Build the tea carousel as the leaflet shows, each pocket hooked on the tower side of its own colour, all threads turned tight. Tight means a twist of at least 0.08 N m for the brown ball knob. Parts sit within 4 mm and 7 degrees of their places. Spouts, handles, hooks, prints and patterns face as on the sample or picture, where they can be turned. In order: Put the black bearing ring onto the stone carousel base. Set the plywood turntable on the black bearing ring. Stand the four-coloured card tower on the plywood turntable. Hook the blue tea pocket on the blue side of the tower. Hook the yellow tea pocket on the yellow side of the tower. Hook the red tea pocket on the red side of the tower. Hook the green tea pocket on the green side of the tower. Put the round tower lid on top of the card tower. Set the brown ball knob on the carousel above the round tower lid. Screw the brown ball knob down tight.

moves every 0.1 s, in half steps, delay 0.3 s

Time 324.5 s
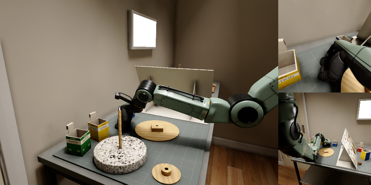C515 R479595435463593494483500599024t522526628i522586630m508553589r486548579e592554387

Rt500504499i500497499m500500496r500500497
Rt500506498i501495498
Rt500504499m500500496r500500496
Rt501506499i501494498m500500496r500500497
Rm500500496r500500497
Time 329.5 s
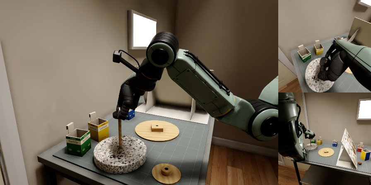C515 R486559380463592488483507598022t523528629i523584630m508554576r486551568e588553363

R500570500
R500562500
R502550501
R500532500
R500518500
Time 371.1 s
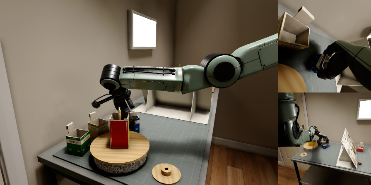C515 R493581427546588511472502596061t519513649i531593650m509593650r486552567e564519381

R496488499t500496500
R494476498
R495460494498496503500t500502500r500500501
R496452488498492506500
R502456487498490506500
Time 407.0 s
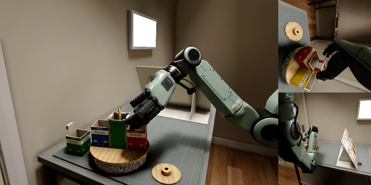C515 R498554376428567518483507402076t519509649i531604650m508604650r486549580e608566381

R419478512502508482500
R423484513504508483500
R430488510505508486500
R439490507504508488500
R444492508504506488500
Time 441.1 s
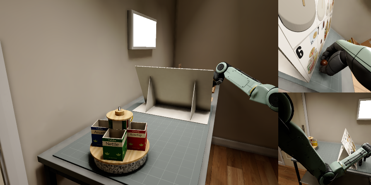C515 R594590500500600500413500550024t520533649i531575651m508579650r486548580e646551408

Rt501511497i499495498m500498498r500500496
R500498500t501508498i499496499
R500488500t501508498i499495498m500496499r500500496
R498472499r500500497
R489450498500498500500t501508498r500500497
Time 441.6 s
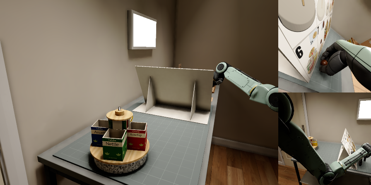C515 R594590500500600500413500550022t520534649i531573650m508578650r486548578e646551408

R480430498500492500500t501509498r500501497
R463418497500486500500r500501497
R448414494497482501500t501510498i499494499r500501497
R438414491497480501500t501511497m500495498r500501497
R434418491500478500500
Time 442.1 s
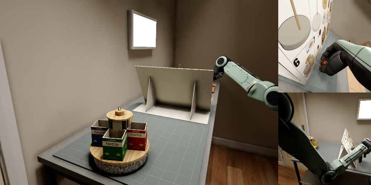C515 R591579499500600501412500548022t519534649i531573650m508578650r486549572e644549411

R429420490500476500500r500501498
R429422490497476501500t501511498r500502499
R430422493497478501500
R430422493499478502500
R428422492499478502500
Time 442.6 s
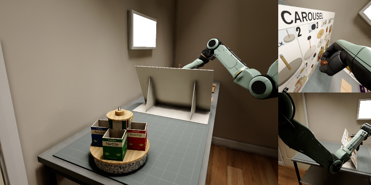C515 R574556497500600500404500529021t520535648i531573651m508577650r486550568e634540424

R427424489500478500500
R425426485500480500500
R424430480499480502500
R423436471499478502500
R422444461502476501500
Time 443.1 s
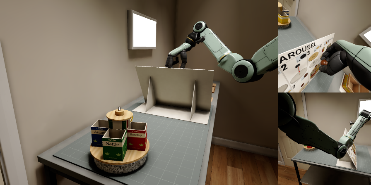C515 R554534494500600499400500508021t519535649i531573651m508577650r486552568e619525436

R421462448502474501500
R423480432500474500500
R430498422500476500500
R437510418501476503500
R445520414501476503500
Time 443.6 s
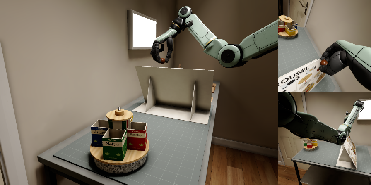C515 R533518485500600499401500485021t519535649i531573651m508577650r486552568e604510439

R449524412500478500500
R453526409500478500500
R455528406499476502500
R460528407499474502500
R463524406502474501500
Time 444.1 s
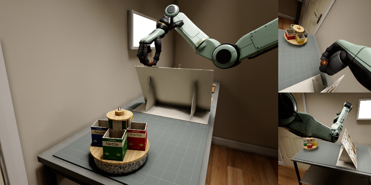C515 R516521461500600500407500463021t519535649i531573651m508577650r486552568e594511428

R465522403500474500500
R466520401499474502500
R468520402499472502500
R470520402500472500500
R469518401500472500500
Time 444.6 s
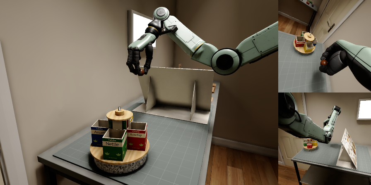C515 R504528435500600501419501441021t519535649i531573651m508577650r486552568e587516416

R469516401497470501500
R469518401497470501500
R468518402500470500500
R470518406500472500500
R472520413499474502500
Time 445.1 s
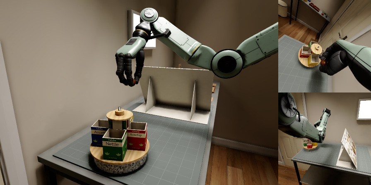C515 R495534407500600501439500421021t519535649i531573651m508577650r486552568e580516403

R479522432499480502500
R486522454499486502500
R493516478
R498508496
R502504501498500499500t502511497
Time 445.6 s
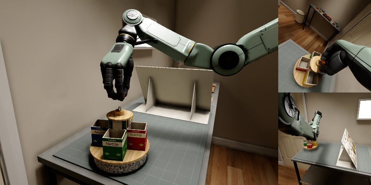C515 R488540382500600501461500408021t519535649i531573651m508577650r486552568e573512391

hold
hold
hold
R503504502
R506508502
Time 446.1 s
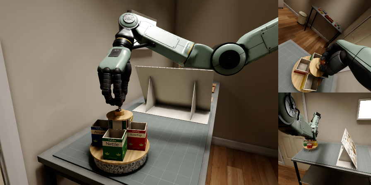C515 R487542379500600500464500407021t520535649i531573651m508577650r486552568e573511390

R506508502
R503506499
R500506500
R500506500
R500504500
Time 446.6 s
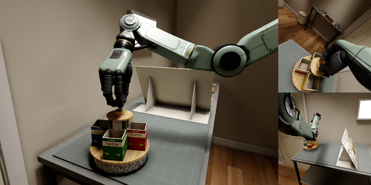C515 R488544379500600500463500407021t520535649i531573651m508577650r486552568e574513390

R500504500
hold
hold
R500500500500518500500
R498500499500538500500
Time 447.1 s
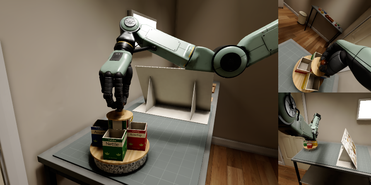C515 R488545379500600500463500407021t520535649i531572651m508577649r486552568e574513390

R499500497500558500500
R498500499500574500500
R498500499500580500500
R498500499502580501500
R498500499502580501500
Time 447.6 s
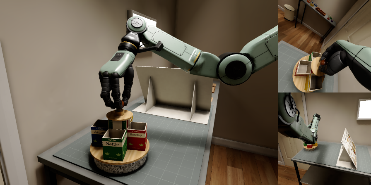C515 R488545379500600500440500420021t520535649i531572651m508577649r486552568e579521388

R498500499500580500500
R498500499500582500500
R498500499503582499500
R497500501503582499500
R497500501501582498500
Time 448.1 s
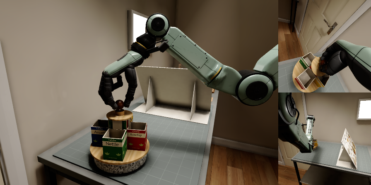C515 R487545379499600499401499486021t520535649i531572651m508577649r486552568e589533379

R497500501501580498500
R497500501501580498500
R499500502501582498500
R499500502501582498500
R499500502501572498500
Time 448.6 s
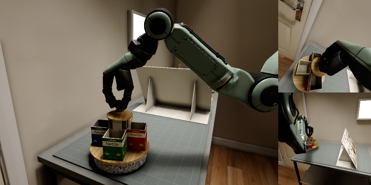C515 R486545379499600500420500560021t520535649i531572651m508577649r486552568e588532367

R499500502501556498500
R500500500501538498500t500506499i500497499m500498499
Rt500501500i500499500m500499500
R500500500498504499500t500499500i500501500m500501500
hold
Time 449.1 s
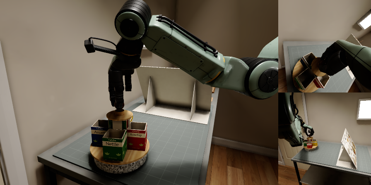C515 R486545380499600500478499598021t520535649i531572650m508577649r486552568e577520360

Rt501499500i500501500m500501500
Rt501499500i500502500m500501500
Rt501495500i500505500m500505500
Rt500493500i499510499m500508500r500498505
Rt499495500i500510499m500506500r500497508
Rt499499500m500502500r500497508
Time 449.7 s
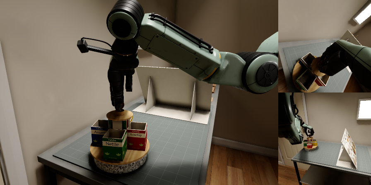C515 R486545380500600500486500599026t520532649i531575651m508580650r486552568e575518359

R503500499500494500500i500502500m500499500r500499506
R506500499500478500500r500499504
R507500500500458500500r500500503
R504500501500436500500
R502500501500422500500
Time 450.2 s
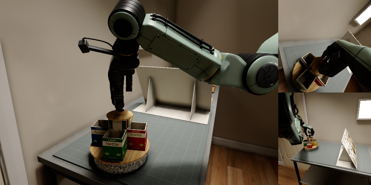C515 R486545379500600500482500598038t520527649i531585650m508585650r486549577e576518359

R502500501500418500500
R502500501500418500500
R502500501500418500500
R502500501497418501500
R501500503497420501500
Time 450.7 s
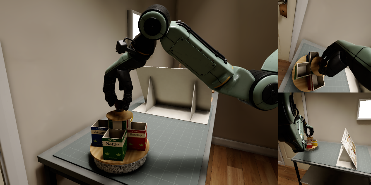C515 R487545379500600501424500565038t520528649i531584650m509585650r486549579e586531365

R501500503497420501500
R499500502497420501500
R499500502498420499500
R501502503498418499500
R501500503498416499500t500503500i500498500m500497500
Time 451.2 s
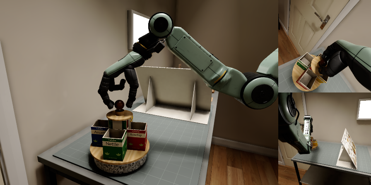C515 R487545380500600501400500493038t520528649i531584650m509585650r486549579e590534376

R499498502498418499500t500506500i500495500m500495500
R499498502497422498500
R499498502497438498500t500505500i500495500m500495500
R500498500497458501500t500505500i500495500m500495500
R500498500499478502500t499500500i500495500m500495500
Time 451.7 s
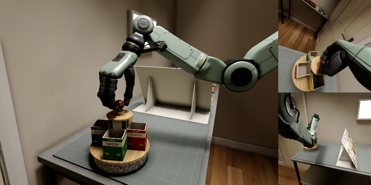C515 R487546380500600501435501424031t520531649i531581650m508582650r486549579e581524387

R500500500500496500500i500495500m499500500
R500500500501518498500t500505498i500499499m500499499
R502500501500538500500t500510498i500498499m500497499r500500498
R502500501500560500500t501513497i499497499m500495498r500500496
R500500500500576500500i499496499
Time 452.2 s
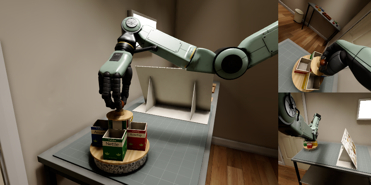C515 R487545380500600500456500410025t520532649i531576650m508578650r486549579e575515390

R501500498500582500500i499495499m499494498r500500497
R501500498500582500500r500500497
R498500499500582500500r500500497
R499500497502580501500m500494498r500501497
R501500498503580499500r500501497
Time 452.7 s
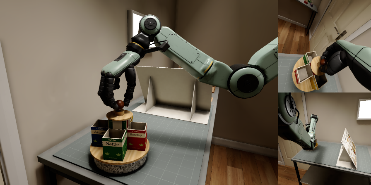C515 R487545380500600500411500455023t519535649i531577650m508578650r486549575e585528384

R498500499501582498500
R498500499501582498500t502510498r500501497
R501500498503582499500
R499500497503582499500
R498500499501584498500r500501498
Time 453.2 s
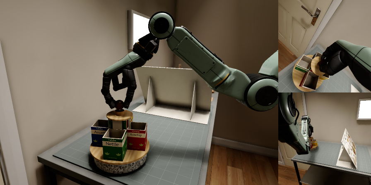C515 R487546380500600499405500532023t519535649i531576650m508577650r486550571e590534373

R498500499501584498500
R498500499501578498500
R498500499501564498500
R500500500501546498500t501508498i499497499m500496499
R501500498499524497500t500503500i500499500m500499500
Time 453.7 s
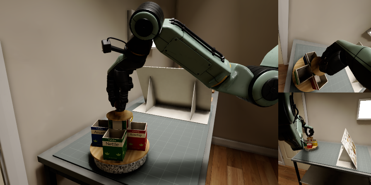C515 R487546379499600499457500590023t520535649i531576650m508577650r486551567e583527363

R501500498499508497500t500499500i500501500m500501500
hold
Rt500499500i500501500m500501500
Rt500499500i500501500m500501500
R500500500t500497500i500503500m500503500
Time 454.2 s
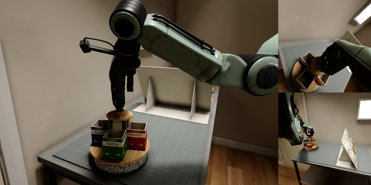C515 R487545379499600500485500599025t520533649i531577650m508579650r486551567e576519359

Rt500494500i500508500m500507500r500499504
Rr500499506
Ri500504500m500503500r500499506
Rr500499507
R500500500500498500500r500499506
R500500500500484500500r500498505
R502500501500464500500r500499503
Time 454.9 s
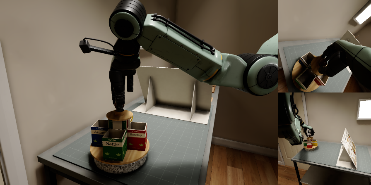C515 R487546379500600500485500599039t520528649i531585650m508586650r486550573e576519359

R502500501500442500500
R502500501500426500500
R502500501500420500500
R502500501500418500500
R502500501499416502500
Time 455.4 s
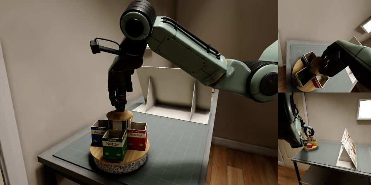C515 R487546379500600500459500591039t520527649i531585650m508585650r486548579e581525361

R501500503499416502500
R501500503497418501500
R502500501497418501500
R499500502497420501500
R499500502498420499500
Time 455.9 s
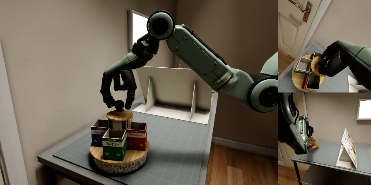C515 R487546380500600501406500535039t520527649i531585650m508585650r486548580e590534371

R499500502498418499500
R499498502497416501500t500504500i500497500m500497500
R501498503497416501500t500507500i500494500m500494500
R501500503498420499500i500494500
R499500502498436499500t500506500i500494500m500494500
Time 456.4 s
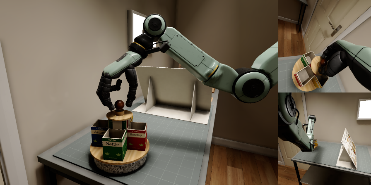C515 R487546380500600501409501458039t520527649i531585650m508585650r486548580e586530383

R500498500498454499500t500505500i500494500m500494500
R500498500498474499500t499500500i500494500m500494500
Rt499504499i499498499m500499499
R500498500500514500500t500509497i499497498m500498498r500500498
R502500501500534500500t501513496i499496498m500497497r500500496
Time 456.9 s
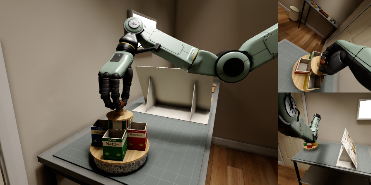C515 R487546380499600500455500411025t520534650i531577651m508578650r486548580e576516390

R502498501500554500500t501513497m500495498
R501498498500572500500i499495499r500500496
R501498498500582500500r500500497
R501498498502584501500r500500497
R499500497502582501500r500501497
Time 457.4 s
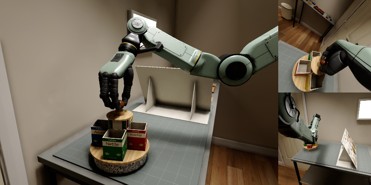C515 R487546380500600500437500422023t520535649i531577650m508578650r486548576e579521388

R498500499500580500500
R498500499500580500500r500501497
R498500499501580498500
R498500499501580498500r500501497
R498500499503580499500
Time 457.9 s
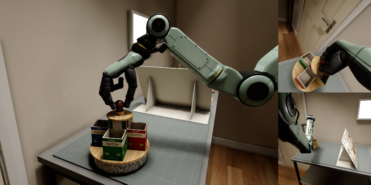C515 R487546380500600499401500490023t520535649i531576650m508578650r486549572e590533378

R500500500503582499500
R498500499501582498500r500501499
R498500499501582498500
R500500500501582498500
R500500500501568498500
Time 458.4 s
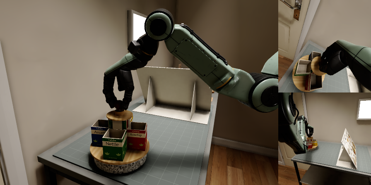C515 R487546379499600499422500563023t520535649i531576650m508578650r486551568e588533367

R500500500501550498500t502510497
R500498500501530498500t501505499i500498499m500498499
R500498500501512498500t500499500i500501500m500501500
R500498500500504500500
Ri500501500m500501500
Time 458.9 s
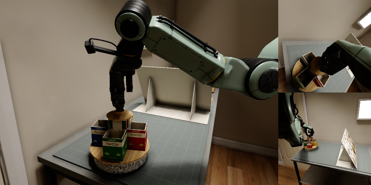C515 R487546379499600500479500598023t519535649i531576650m508578650r486551568e577521360

Rt500499500i500501500m500501500
Rt500498500i500502500m500502500
Rt500494500i500506500m500505500r500499502
Rt500494500i500507500m500506500r500498506
Ri500505500m500503500r500499506
Rt500499500m500501500r500499507
